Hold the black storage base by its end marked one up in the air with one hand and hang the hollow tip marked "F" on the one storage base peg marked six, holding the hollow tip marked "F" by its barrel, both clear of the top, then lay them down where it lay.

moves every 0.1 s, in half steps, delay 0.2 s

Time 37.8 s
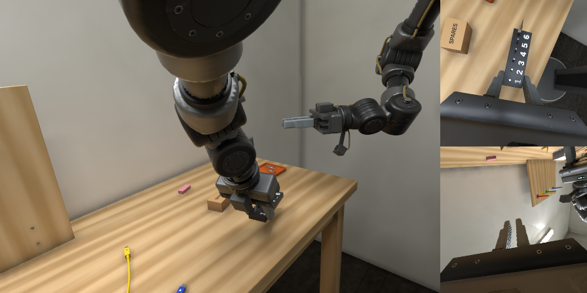C518 R540539414400500503497500400011e638507456 L516582370528586542584500446040e500483293

L498520497
L499510498500500500500
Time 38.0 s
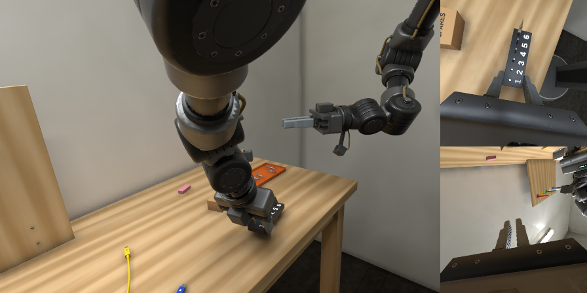C518 R540539415400500503497500400011e638507455 L515587370529586542583500444040e502485294

L500504500
hold
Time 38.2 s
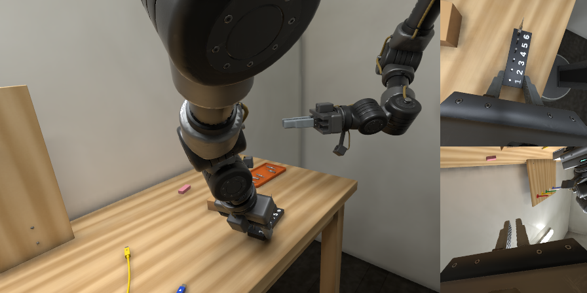C518 R540539414400500503497500400011e638507455 L515589370528586542583501444040e503486295

hold
hold
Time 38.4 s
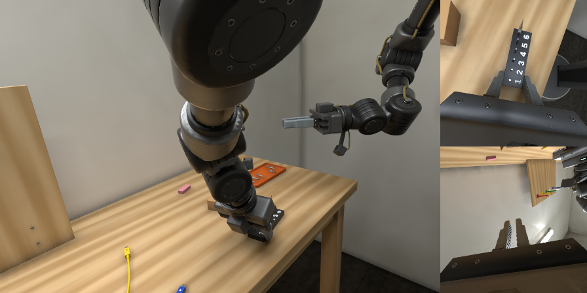C518 R540539414400500503497500400011e638507455 L515590370528586542583500444040e503486295

L500502500500500500519
hold
hold
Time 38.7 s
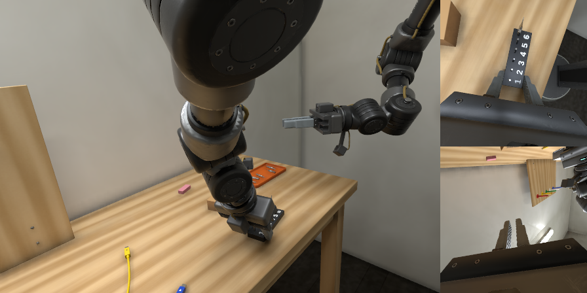C518 R540539414400500503497500400011e638507455 L515590370528586542583500444040e503486295

hold
hold
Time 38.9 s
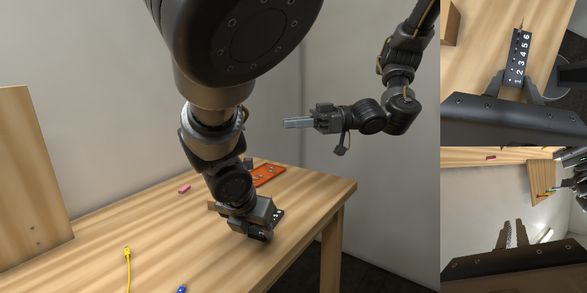C518 R540539414400500503497500400011e638507455 L515590370528586542583500444050e503486295

hold
L502494499
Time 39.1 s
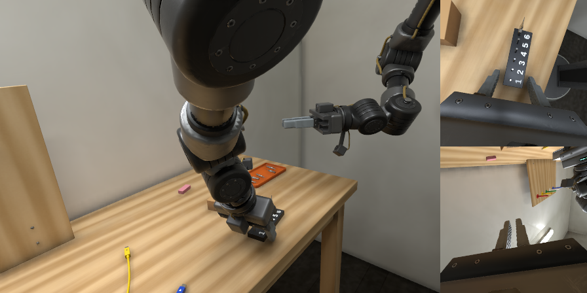C518 R540539414400500503497500400011e638507455 L515590370528586542583500444058e503486295

L502484499
L500468500
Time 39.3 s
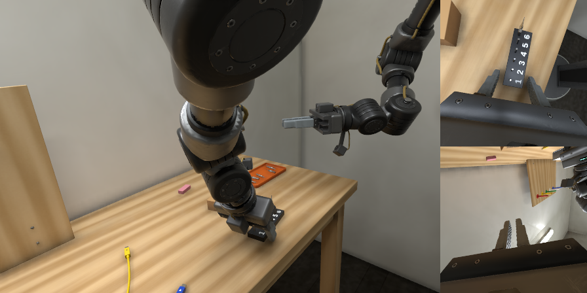C518 R540539414400500503497500400011e638507455 L515590370528586542583500444059e503486295

L501452497
L506436494
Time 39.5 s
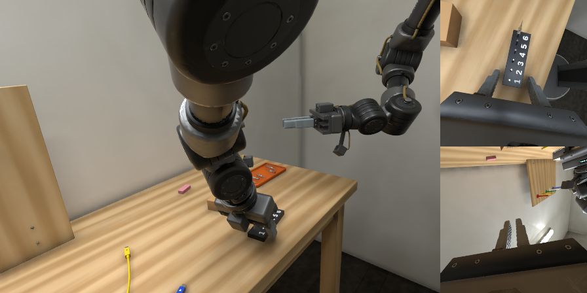C518 R540539414400500503497500400011e638507455 L515588370528586542583500444059e502486295

L513424487
L518430483
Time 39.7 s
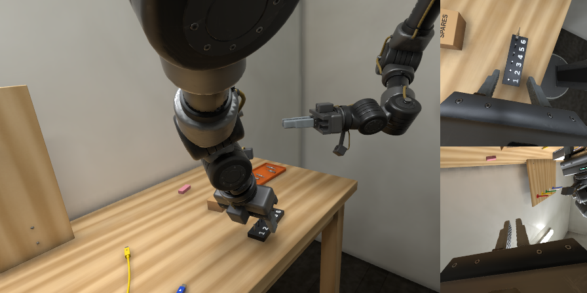C518 R540539414400500502498500400011e638507455 L515582369528586542583500444059e500483293

L516448484
L508468490
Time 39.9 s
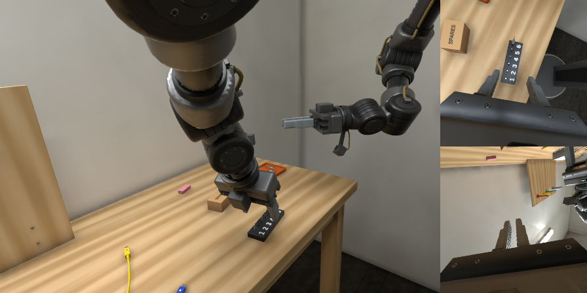C518 R540539414400500502498500400011e638507455 L517574368528586542583500444059e497479289

L505486497
hold
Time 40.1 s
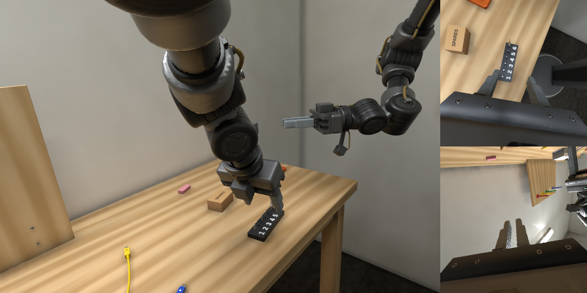C518 R540539414400500502498500400011e638507455 L519570366528586542583500444059e495475286

hold
hold
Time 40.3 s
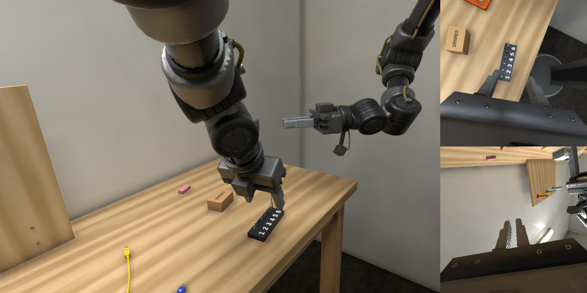C518 R540539414400500503497500400011e638507455 L519568366528586542583500444059e495474285

hold
hold
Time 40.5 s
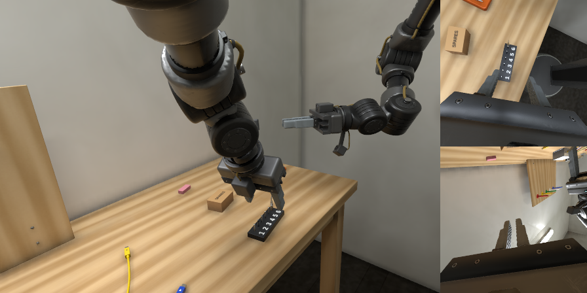C518 R540539414400500503497500400011e638507455 L519569366528586542583500444059e495474285

hold
hold
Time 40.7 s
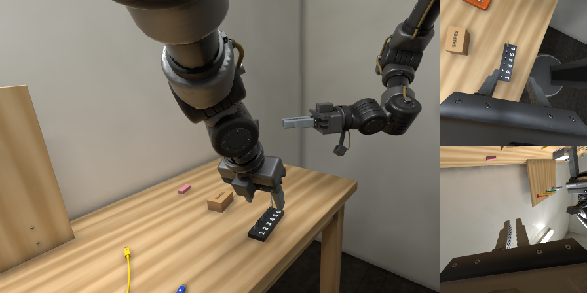C518 R540539414400500503497500400011e638507455 L519568366528586542583500444059e495474285

hold
hold
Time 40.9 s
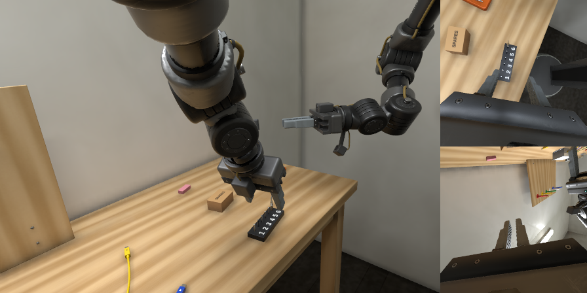C518 R540539414400500503497500400011e638507455 L519569366528586542583500444059e495474285

hold
hold
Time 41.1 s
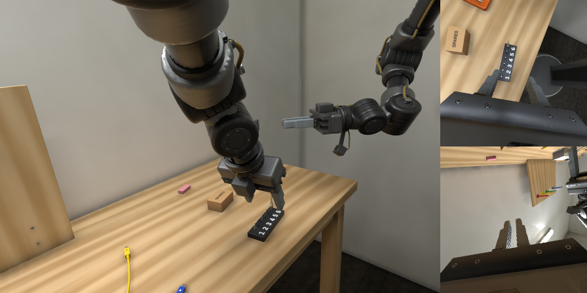C518 R540539414400500503497500400011e638507455 L519569366528586542583500444059e495474285

done
